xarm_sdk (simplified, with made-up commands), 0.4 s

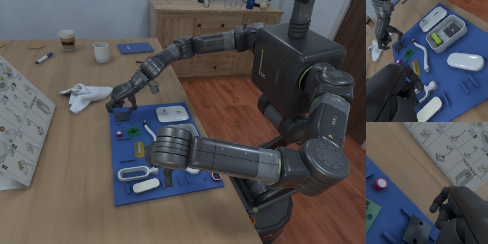R 663 -110 40, 13 -9 -99, 98 16 11, 34, tips 15 13 110, 16 81 111, 6 43 74, -10 40 66, -21 39 60. L 568 281 109, 0 0 -100, 2 100 0, 35, tips 15 -12 110, 15 -81 112, 6 -44 74, -10 -40 66, -22 -39 59. Base. Camera 679 696 626, -26 -74 -62, -96 27 8
right.set_servo_cartesian([663.1, -110.0, 39.8, 173.4, 6.3, 98.3])
right.set_gripper_position(304)
right.move_thumb(15.5, 12.8, 110.3)
right.move_index(15.5, 80.9, 111.5)
right.move_middle(6.3, 43.2, 74.2)
right.move_ring(-10.0, 40.4, 65.9)
right.move_little(-21.5, 39.2, 59.6)
left.set_servo_cartesian([568.0, 280.5, 109.3, 179.9, 0.0, 178.7])
left.set_gripper_position(310)
left.move_thumb(14.9, -12.3, 110.2)
left.move_index(15.0, -80.8, 111.6)
left.move_middle(6.2, -43.8, 74.2)
left.move_ring(-10.0, -40.3, 65.7)
left.move_little(-21.5, -38.7, 59.5)
base.move(0.0, 0.0, 0.0)

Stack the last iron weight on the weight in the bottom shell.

right.set_servo_cartesian([662.6, -110.4, 36.9, 179.9, 12.0, 96.7])
right.set_gripper_position(305)
right.move_thumb(15.5, 12.6, 110.3)
right.move_index(15.5, 80.3, 111.3)
right.move_middle(6.3, 43.2, 73.5)
right.move_ring(-10.1, 39.6, 65.9)
right.move_little(-21.2, 39.3, 59.7)
left.set_servo_cartesian([568.1, 281.1, 109.1, 179.9, 0.0, 178.7])
left.set_gripper_position(311)
left.move_thumb(15.0, -12.3, 110.2)
left.move_index(14.8, -81.5, 111.3)
left.move_middle(6.3, -43.9, 73.5)
left.move_ring(-10.0, -40.2, 65.6)
left.move_little(-21.3, -38.8, 59.5)
base.move(0.0, -0.1, 0.0)
